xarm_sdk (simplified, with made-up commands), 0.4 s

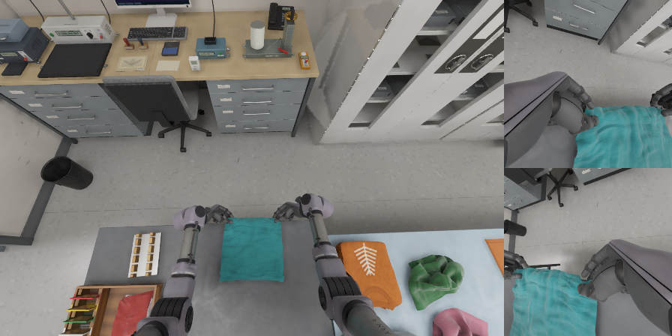R 375 -121 814, -47 77 -43, 68 1 -73, 12, tips 17 31 125, 22 60 126, 5 56 125, -11 40 66, -27 38 59. L 379 94 811, -35 -77 -53, -81 -3 59, 8, tips 17 -31 124, 22 -60 125, 5 -48 120, -11 -40 66, -27 -38 59. Base. Camera 220 -2 1732, 41 -1 -91, -3 -100 0
right.set_servo_cartesian([375.2, -121.1, 814.2, -120.6, -31.9, 48.8])
right.set_gripper_position(108)
right.move_thumb(17.2, 30.9, 124.7)
right.move_index(21.5, 59.6, 125.6)
right.move_middle(5.0, 56.5, 124.8)
right.move_ring(-11.3, 40.3, 65.8)
right.move_little(-27.1, 37.7, 59.4)
left.set_servo_cartesian([379.3, 94.1, 810.7, 131.9, -38.0, -53.4])
left.set_gripper_position(72)
left.move_thumb(17.5, -31.0, 124.3)
left.move_index(21.6, -59.9, 125.3)
left.move_middle(5.0, -48.4, 120.4)
left.move_ring(-11.3, -39.8, 65.9)
left.move_little(-27.1, -37.7, 59.4)
base.move(0.0, 0.0, 0.0)

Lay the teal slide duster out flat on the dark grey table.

right.set_servo_cartesian([376.1, -121.1, 817.0, -122.0, -32.8, 49.5])
right.set_gripper_position(103)
right.move_thumb(17.2, 30.8, 124.3)
right.move_index(21.2, 59.4, 125.6)
right.move_middle(5.0, 56.7, 125.5)
right.move_ring(-11.7, 40.2, 65.9)
right.move_little(-27.3, 37.5, 59.4)
left.set_servo_cartesian([379.5, 94.2, 812.5, 130.9, -37.4, -52.8])
left.set_gripper_position(74)
left.move_thumb(17.6, -30.9, 124.4)
left.move_index(21.1, -60.0, 125.2)
left.move_middle(5.0, -48.6, 120.4)
left.move_ring(-11.5, -39.7, 65.7)
left.move_little(-27.0, -37.2, 58.8)
base.move(0.1, 0.2, 0.0)
